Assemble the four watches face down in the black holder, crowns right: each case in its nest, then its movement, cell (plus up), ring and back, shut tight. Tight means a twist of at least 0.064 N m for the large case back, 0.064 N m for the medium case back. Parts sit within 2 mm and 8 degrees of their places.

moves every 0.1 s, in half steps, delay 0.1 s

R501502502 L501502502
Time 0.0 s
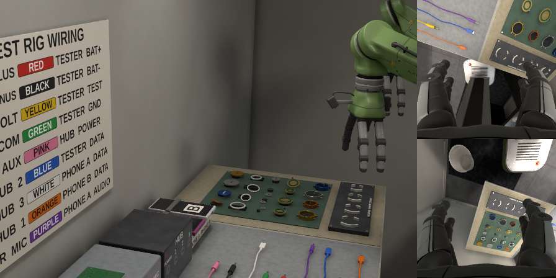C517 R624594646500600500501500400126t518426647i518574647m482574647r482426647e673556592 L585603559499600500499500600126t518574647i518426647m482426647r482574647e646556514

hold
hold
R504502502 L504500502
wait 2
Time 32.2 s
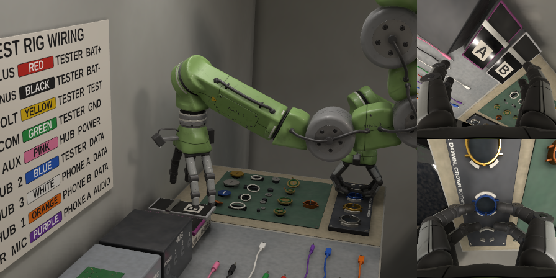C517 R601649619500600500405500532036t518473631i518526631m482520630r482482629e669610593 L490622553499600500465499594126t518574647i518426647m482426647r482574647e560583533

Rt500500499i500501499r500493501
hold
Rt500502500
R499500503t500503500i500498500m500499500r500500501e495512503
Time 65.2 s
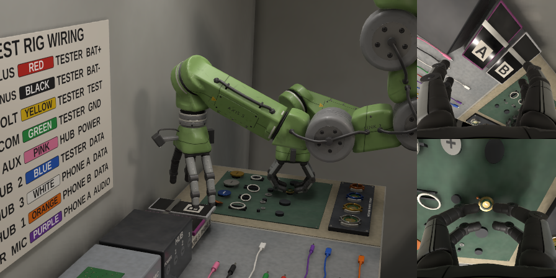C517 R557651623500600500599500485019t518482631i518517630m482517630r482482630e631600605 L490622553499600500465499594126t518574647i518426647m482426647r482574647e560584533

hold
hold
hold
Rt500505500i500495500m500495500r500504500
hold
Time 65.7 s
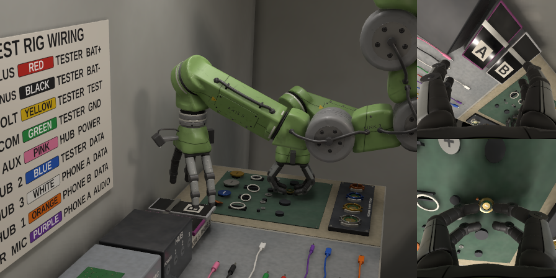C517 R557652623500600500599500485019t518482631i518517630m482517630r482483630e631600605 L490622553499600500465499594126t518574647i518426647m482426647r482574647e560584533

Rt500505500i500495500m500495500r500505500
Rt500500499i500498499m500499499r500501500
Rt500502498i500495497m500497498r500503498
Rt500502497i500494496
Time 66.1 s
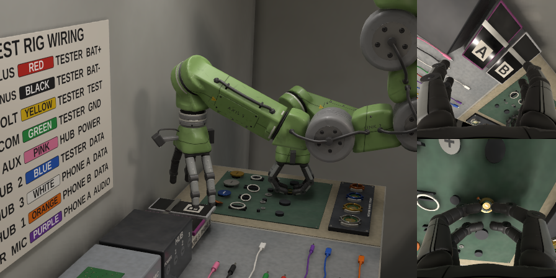C517 R557652623500600500599500485014t518485631i518515631m482513630r482487630e631600605 L490622553499600500465499594126t518574647i518426647m482426647r482574647e560584533

R501500502t500504498i500493497m500496498r500504498
R501492502
R505484504500504500500
R512478504500510500500t500505498i500494497
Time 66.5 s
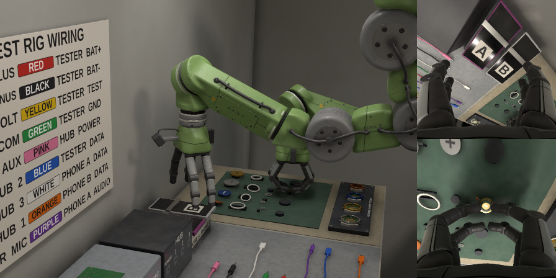C517 R558650623499600500599501484014t518485631i518515631m482509628r482490628e632600605 L490622553499600500465499594126t518574647i518426647m482426647r482574647e560584533

R529476508499522498500
R549478510499536498500
R567484513502546499500
R582490515502552499500
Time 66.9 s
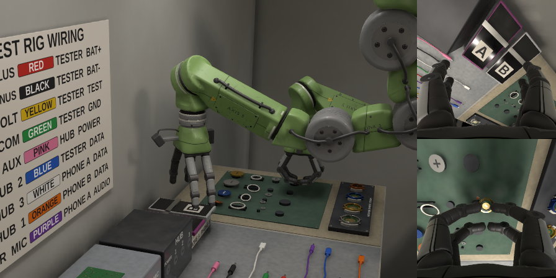C517 R567644625499600500592501461014t518485631i518515631m482509628r482491628e640599604 L490622554499600500465499594126t518574647i518426647m482426647r482574647e560583533

R590494517499554498500
R593500518499556498500
R591506519499556498500
R591510519499556498500
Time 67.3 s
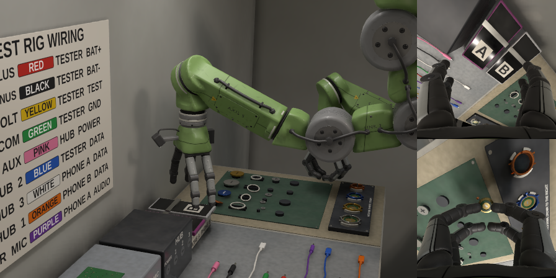C517 R586643628499600500569501428014t518485631i518515631m482509628r482491628e655600598 L490622553499600500465499594126t518574647i518426647m482426647r482574647e560583533

R582514518501552497500
R566518516501546497500
R545520512501536497500
R525518510499524498500
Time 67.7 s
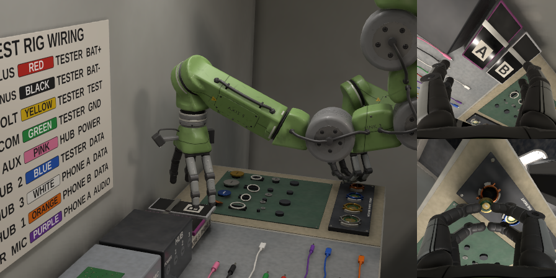C517 R600646630500600500542500409014t518485631i518515631m482509628r482491628e664600591 L490622553499600500465499594126t518574647i518426647m482426647r482574647e560584533

R511514507499512498500
hold
hold
hold
R500506500500492500500
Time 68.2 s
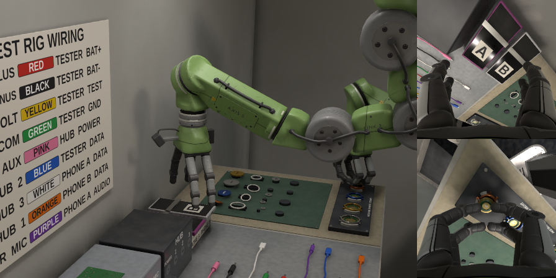C517 R602647631500600500537500407014t518485631i518515631m482509628r482491628e664601590 L490622553499600500465499594126t518574647i518426647m482426647r482574647e560584533

R501510497500484500500
R502510499500488500500
R501508502
R499508503
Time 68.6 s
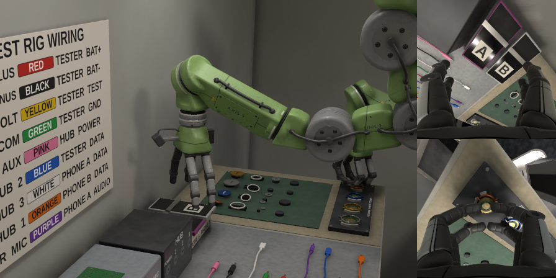C517 R602648630500600500544500410014t518485631i518515631m482509628r482491628e665601590 L490622553499600500465499594126t518574647i518426647m482426647r482574647e560584533

R499508503
hold
hold
hold
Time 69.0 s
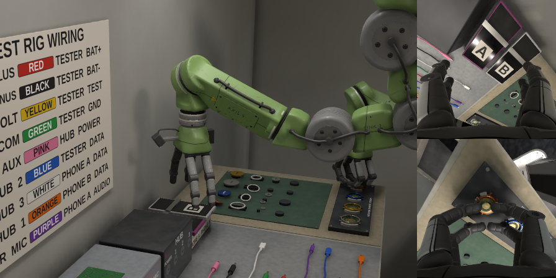C517 R602649630500600500544500410014t518485631i518515631m482509628r482491628e665601590 L490622553499600500465499594126t518574647i518426647m482426647r482574647e560584533

R499504503t500502499i500497499
R499506503t500499500i500499500
Ri500501500m500501500r500499500
Rt500498500i500502500m500502500r500498500
R501498502t500497500i500503500m500503500r500497500
R501492502i500504500m500507502r500493502
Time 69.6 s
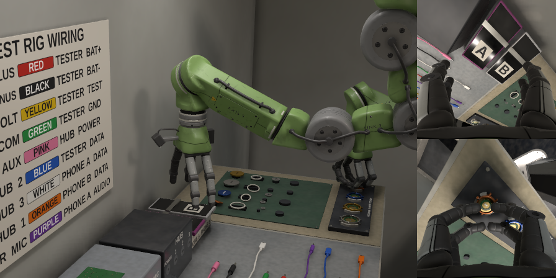C517 R602649630500600500544500410016t518483631i518516631m482510628r482490628e665601590 L490622553499600500465499594126t518574647i518426647m482426647r482574647e560584533

Rt500498499m500507502r500493502
R499500503i500501499m500506502
Rm500504501r500497501
hold
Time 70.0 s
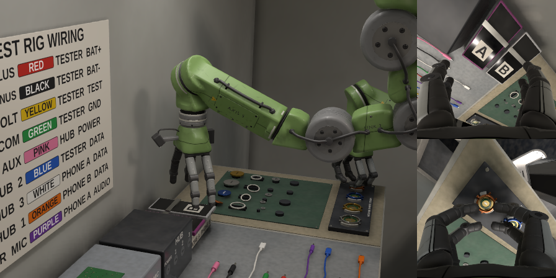C517 R602648630500600500544500410021t518481631i518518631m482516630r482483630e665601590 L490622553499600500465499594126t518574647i518426647m482426647r482574647e560584533

R498502504500498500500t500499500i500502500m500503501r500497501
R490494506500496500500t500498500m500503500
R477486509500492500500
R457484515500484500500t500499500m500502500
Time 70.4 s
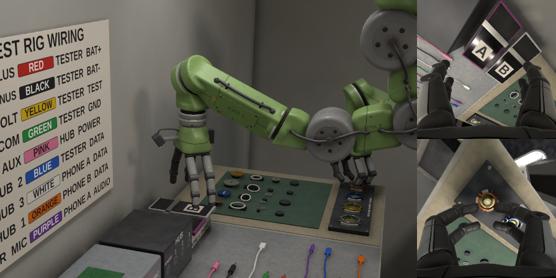C517 R600646631500600500546500411024t518479630i518520630m482520630r482480631e663601591 L490622553499600500465499594126t518574647i518426647m482426647r482574647e560584533

R437488520500478500500i500501500r500499500
R421492525500474500500
R414494528498474501500
R409498528498474501500
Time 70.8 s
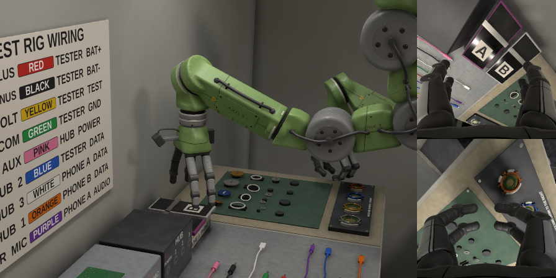C517 R584644635501600500561500421025t518479630i518521631m482521630r482479631e649600600 L490622554499600500465499594126t518574647i518426647m482426647r482574647e560584533

R410502530501472502500
R410504530501472502500
R410508530499472503500
R412512529499472503500
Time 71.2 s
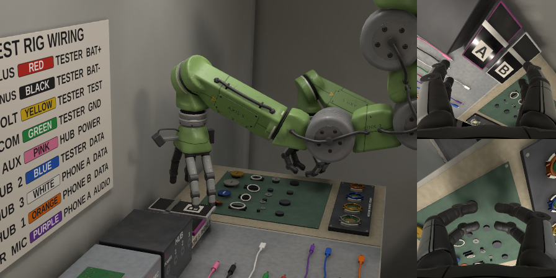C517 R565644641501600500576499435025t518479630i518521631m482521630r482479631e632599609 L490622553499600500465499594126t518574647i518426647m482426647r482574647e560584533

R418516527501472502500
R433520525501476502500
R451522519499480503500
R471522511499484503500
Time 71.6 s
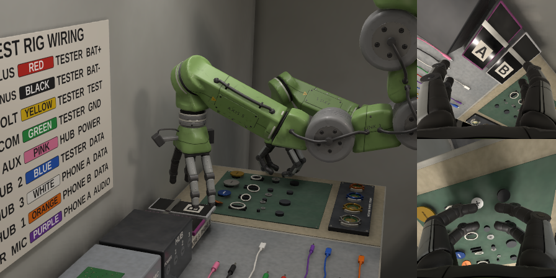C517 R551647645501600500586499450025t518479630i518521631m482521630r482479631e619597614 L490622554499600500465499594126t518574647i518426647m482426647r482574647e560584533

R487520506
R496514505501496502500
hold
R499504503
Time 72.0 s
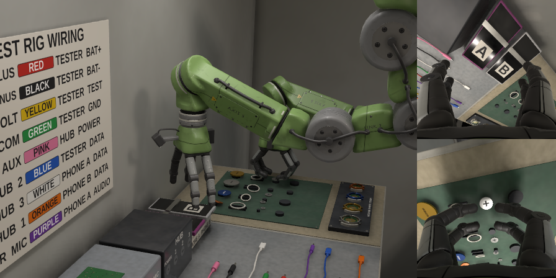C517 R549649646500600500589500454025t518479630i518521631m482521630r482479631e618598615 L490622553499600500465499594126t518574647i518426647m482426647r482574647e560584533

hold
hold
R501512502
R501518502498502501500
R499518503
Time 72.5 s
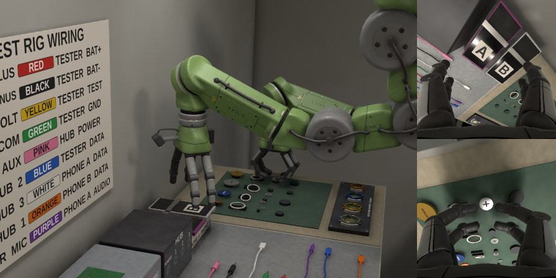C517 R549651646500600500588500453025t518479630i518521631m482521630r482479631e619599615 L490622553499600500465499594126t518574647i518426647m482426647r482574647e560584533

R499514503
hold
R501506502
hold
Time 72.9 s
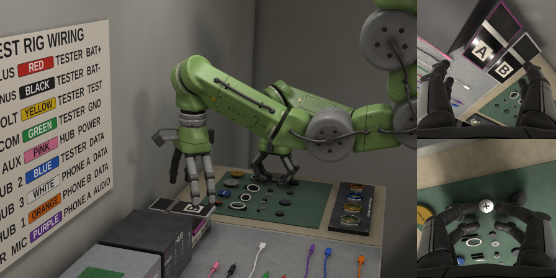C517 R549652646499600500588500453025t518479630i518521631m482521630r482479631e619599615 L490622553499600500465499594126t518574647i518426647m482426647r482574647e560584533

hold
Rt500503500i500497500m500498500r500503500
Rt500505500i500495500m500495500r500505500
Rt500505500r500505500
Rt500504500i500495500m500495500r500505500
Rt500499500i500499500m500499500r500501500
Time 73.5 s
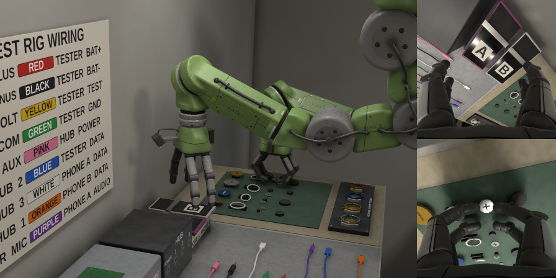C517 R549652646499600500588500453018t518483631i518518631m482517630r482484631e619599615 L490622553499600500465499594126t518574647i518426647m482426647r482574647e560584533

Rt500501499i500496498m500498499r500503498
Rt500502498i500494497m500497498r500504498
R499496503t500504498i500493497m500495498r500505498
R500488500
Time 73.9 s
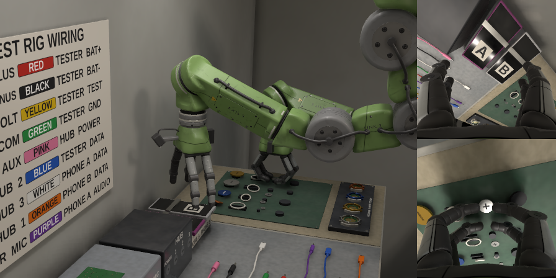C517 R549652646500600500588500453018t518482631i518517631m482513629r482488629e619599615 L490622553499600500465499594126t518574647i518426647m482426647r482574647e560584533

R505482492
R509478480
R518478461
R528482443
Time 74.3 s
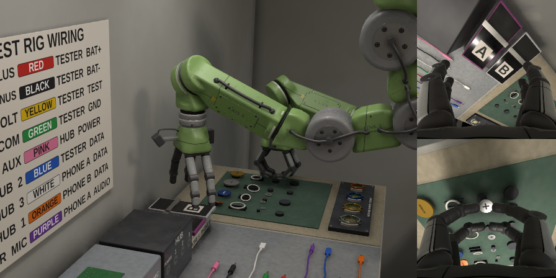C517 R550648642499600500588501453018t518482631i518517631m482511628r482490629e620598613 L490622554499600500465499594126t518574647i518426647m482426647r482574647e560584533

R536488426
R542490415499500498500
R544494412
R545496409
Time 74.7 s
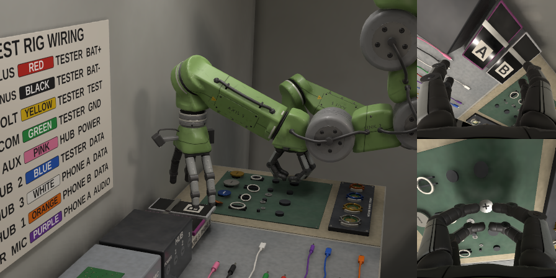C517 R560644623499600500588501453018t518482631i518517631m482511628r482490629e633600605 L490622553499600500465499594126t518574647i518426647m482426647r482574647e560583533

R543498410499500498500
R544502412
R544504412
R545504409
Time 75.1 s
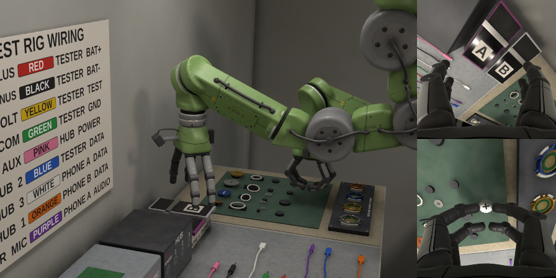C517 R569643604499600501588501453018t518482631i518517631m482511628r482490629e644601601 L490622553499600500465499594126t518574647i518426647m482426647r482574647e560583533

R545506409
R545510409
R544512412
R541514418
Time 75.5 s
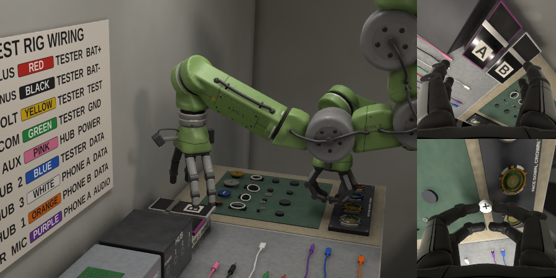C517 R579644585499600501588501453018t518482631i518517631m482511628r482490629e651603602 L490622553499600500465499594126t518574647i518426647m482426647r482574647e560583533

R533516432
R526518446
R515518467
R508516483
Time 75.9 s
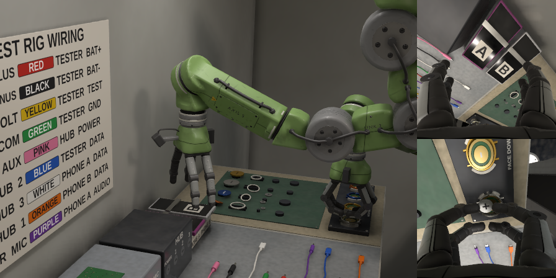C517 R584647573500600501588501453018t518482631i518517631m482511628r482490629e652605604 L490622553499600500465499594126t518574647i518426647m482426647r482574647e560584533

hold
R500506500
hold
hold
R502504503
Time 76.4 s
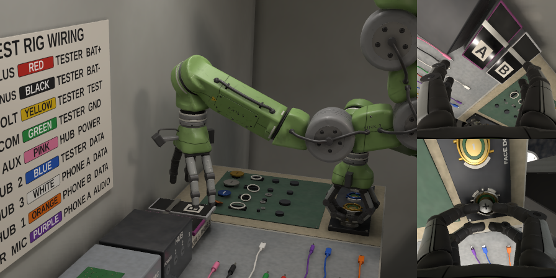C517 R585648572500600500588500453018t518482631i518517631m482511628r482490629e652605604 L490622553499600500465499594126t518574647i518426647m482426647r482574647e560584533

R502506503
hold
R499506503
hold
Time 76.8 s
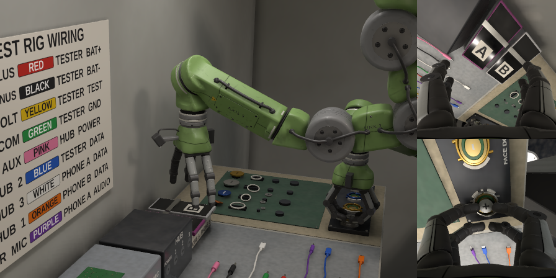C517 R585649572500600500588500453018t518482631i518517631m482511628r482490629e653605604 L490622553499600500465499594126t518574647i518426647m482426647r482574647e560584533

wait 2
R502504503t500502499i500497499
R502506503t500500501i500499500
Rt500499500i500501500m500501500r500499500
Rt500498500i500502500m500502500r500498500
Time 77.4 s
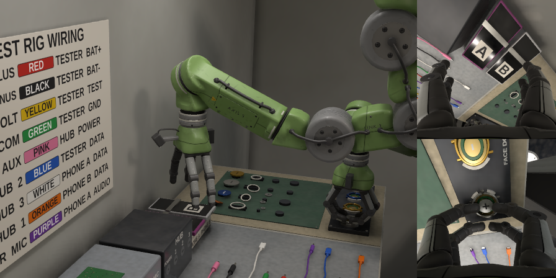C517 R585649572500600500588500453018t518482631i518516631m482511628r482490629e653606604 L490622553499600500465499594126t518574647i518426647m482426647r482574647e560584533

R499496503t500497499i500503500m500504500r500496500
R499492503i500503500m500507501r500492501
R499494503t500499500m500507502
Rr500494502
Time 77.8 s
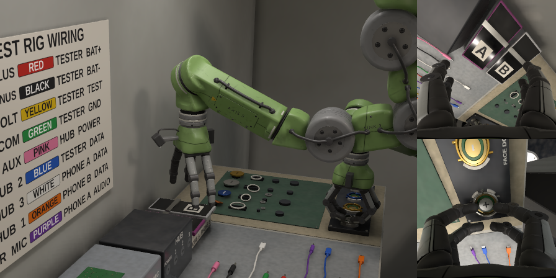C517 R585648572500600500588500453023t518479631i518519631m482515629r482485629e653605604 L490622553499600500465499594126t518574647i518426647m482426647r482574647e560584533

hold
hold
R492494510500494500500t500502500i500499500m500500501r500500501
R484486519500486500500r500501500
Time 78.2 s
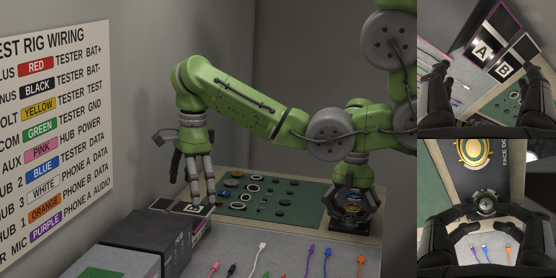C517 R585648572500600500588500453024t518480631i518520631m482519630r482481631e653605604 L490622553499600500465499594126t518574647i518426647m482426647r482574647e560584533

R474486535500476500500
R463488546500466500500
R451492558500460500500
R443494568500458500500
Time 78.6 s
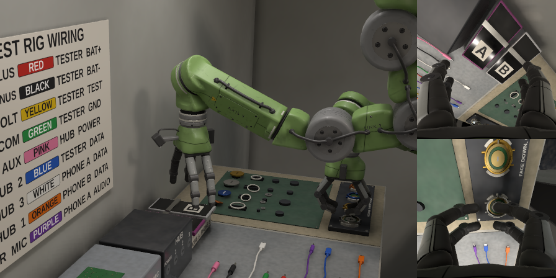C517 R580645578500600500595500468021t518481631i518519631m482519631r482481631e650603602 L490622553499600500465499594126t518574647i518426647m482426647r482574647e560584533

R441498572500456500500
R443500571500456500500
R443502571501456502500
R442504574501456502500
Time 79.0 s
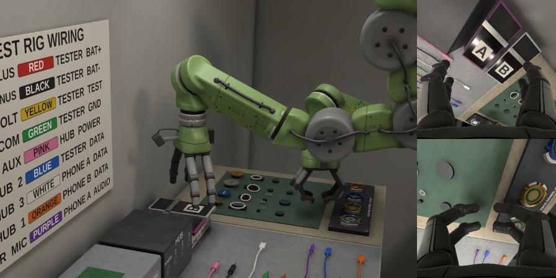C517 R566644594501600499600499503021t518481631i518519631m482519631r482482631e639599601 L490622553499600500465499594126t518574647i518426647m482426647r482574647e560584533

R442508574501456502500
R444510572501456502500
R444514570501456502500
R448518568501456502500
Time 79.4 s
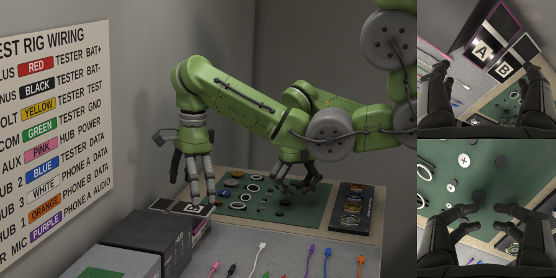C517 R556645607501600500595499531021t518481631i518519631m482519631r482482631e631597603 L490622553499600500465499594126t518574647i518426647m482426647r482574647e560584533

R458522557501462502500
R468524543501468502500
R481522526501476502500
R492518514501486502500
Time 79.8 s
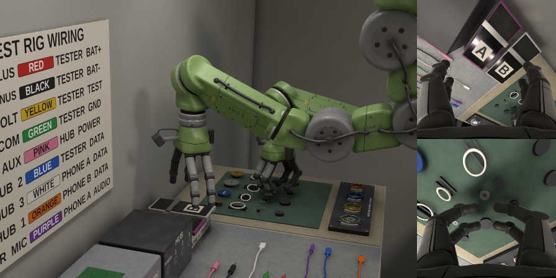C517 R546649619501600500582499558021t518481631i518519631m482519631r482482631e620595606 L490622554499600500465499594126t518574647i518426647m482426647r482574647e560584533

R499512506
R499506503498498501500
hold
R499502503500500500500
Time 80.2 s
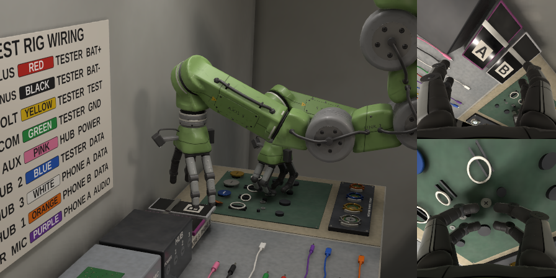C517 R546651620501600500579500561021t518481631i518519631m482519631r482482631e620596607 L490622553499600500465499594126t518574647i518426647m482426647r482574647e560584533

hold
hold
R501514502
R501524502
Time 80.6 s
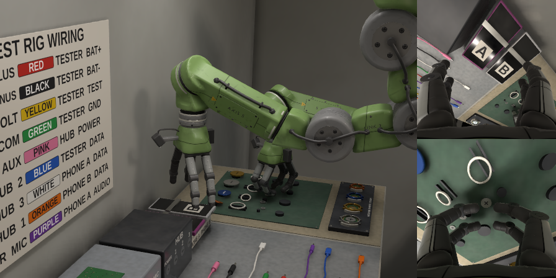C517 R546651620500600500579500561021t518481631i518519631m482519631r482482631e621596606 L490622553499600500465499594126t518574647i518426647m482426647r482574647e560584533

R499524503
R498516501
hold
hold
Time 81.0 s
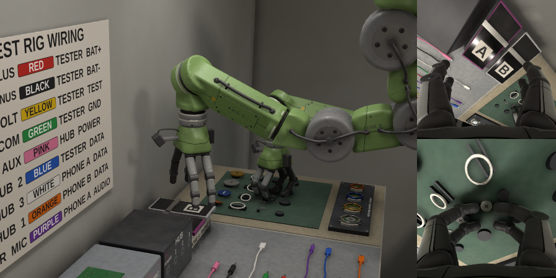C517 R545654620501600500579500561021t518481631i518519631m482519631r482482631e621597606 L490622554499600500465499594126t518574647i518426647m482426647r482574647e560584533

hold
Rt500505500i500495500m500495500r500505500
hold
Ri500495500m500495500r500505500
Rt500503500i500496500m500496500r500504500
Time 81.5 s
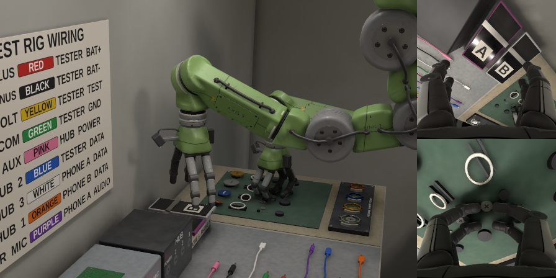C517 R545654620501600500579500561014t518485631i518516631m482515631r482485631e621597606 L490622553499600500465499594126t518574647i518426647m482426647r482574647e560584533

Rt500500498i500497498m500498498r500502498
Rt500502497i500494496m500496497r500504497
R501502502
R499492503t500504498i500494497m500496498r500504499
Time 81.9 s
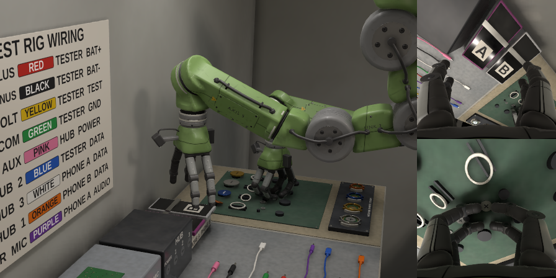C517 R546654620501600500579500561014t518485630i518515630m482511629r482489629e621597606 L490622553499600500465499594126t518574647i518426647m482426647r482574647e560584533

R503482501i500494498
R510474496501502502500m500498500
R525472487500506500500
R545474477500510500500
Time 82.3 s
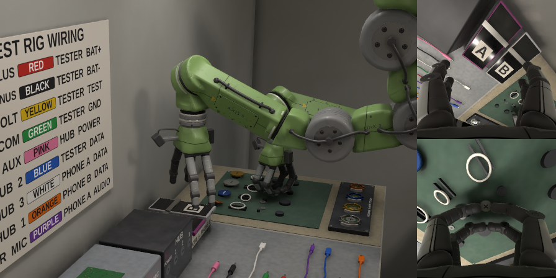C517 R547650619500600501580500561014t518485631i518514631m482508628r482492628e623596606 L490622553499600500465499594126t518574647i518426647m482426647r482574647e560583533

R562478467500512500500
R575482458499512498500
R582488454499512498500
R585494452499512498500
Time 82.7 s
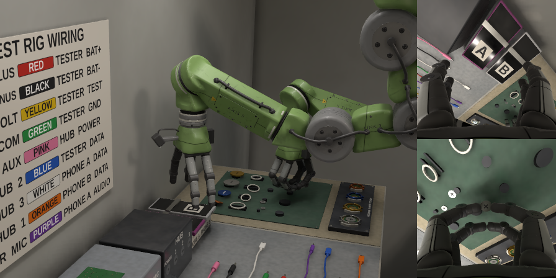C517 R561644611499600500584500554014t518485631i518514631m482508628r482492628e639596602 L490622553499600500465499594126t518574647i518426647m482426647r482574647e560583533

R587500451499512498500
R587504451499512498500
R585508452499514498500
R582512454499514498500
